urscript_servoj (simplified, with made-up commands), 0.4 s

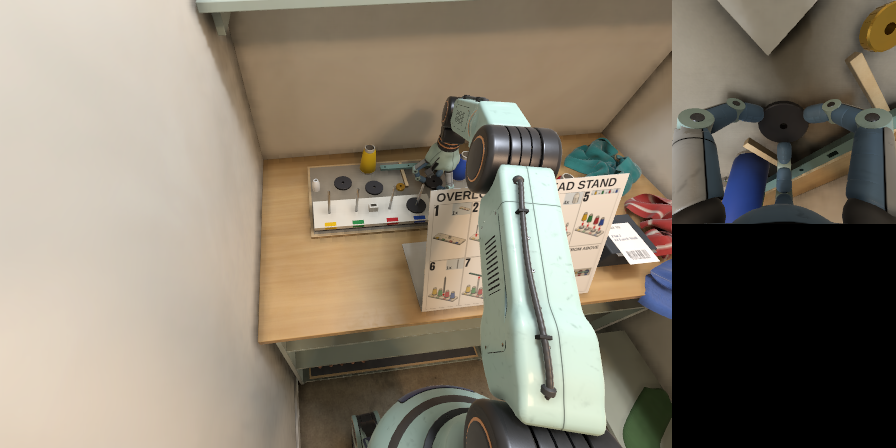R joints 15 67 47 2 60 -31, 660 -185 14, 3 0 -100, 96 26 3, 48, tips 0 -33 135, 28 16 134, -27 16 134. Torso joints 315. Base. Camera 41 201 707, 58 -7 -81, -12 -99 0
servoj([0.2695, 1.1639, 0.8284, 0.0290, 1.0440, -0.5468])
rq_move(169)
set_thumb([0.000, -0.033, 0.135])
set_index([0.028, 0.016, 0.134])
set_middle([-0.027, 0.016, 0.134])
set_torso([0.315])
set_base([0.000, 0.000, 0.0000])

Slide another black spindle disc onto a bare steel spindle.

servoj([0.2688, 1.1417, 0.8441, 0.0307, 1.0482, -0.5466])
rq_move(197)
set_thumb([0.000, -0.030, 0.133])
set_index([0.023, 0.014, 0.132])
set_middle([-0.023, 0.014, 0.132])
